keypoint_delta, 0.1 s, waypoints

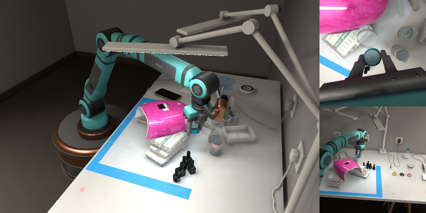R 131 661 825, -9 99 12, 91 4 40, 42. Camera 1551, -1 55 83, 100 2 0

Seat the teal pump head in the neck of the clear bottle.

R544511502486490536472488541
